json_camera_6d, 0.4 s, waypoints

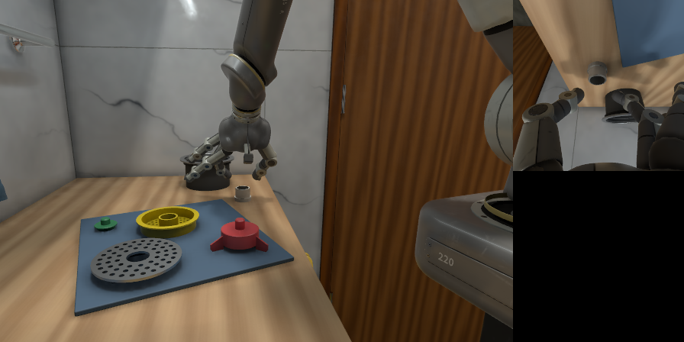R -36 4 807, -8 68 73, -100 -2 -9, 50, tips 0 -38 176, 30 124 157, 0 35 178, -30 124 157. Base. Camera 262, 0 -97 -23
{"arm": {"position": [-0.036, 0.004, 0.807], "rotation": [0.044, 0.731, -0.681, -0.996, -0.022, -0.088], "gripper": 0.050, "thumb": [0.000, -0.038, 0.176], "index": [0.030, 0.124, 0.157], "middle": [0.000, 0.035, 0.178], "ring": [-0.030, 0.124, 0.157]}, "base": [0.000, 0.000, 0.000]}

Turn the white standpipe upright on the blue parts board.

{"arm": {"position": [-0.036, 0.014, 0.810], "rotation": [-0.112, 0.777, -0.620, -0.993, -0.105, 0.048], "gripper": 0.050, "thumb": [0.000, -0.038, 0.176], "index": [0.030, 0.125, 0.157], "middle": [0.000, 0.035, 0.178], "ring": [-0.030, 0.125, 0.157]}, "base": [0.000, 0.000, 0.000]}
